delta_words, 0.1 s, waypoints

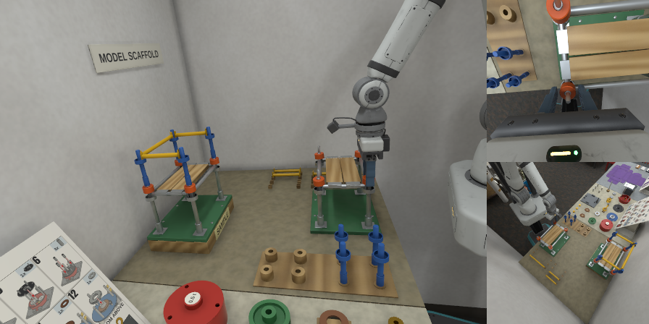R 286 355 705, 0 100 0, 24 0 97, 40. Base. Camera 1317, -5 35 94, 99 14 0

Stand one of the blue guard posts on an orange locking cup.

R up 15 B501500500
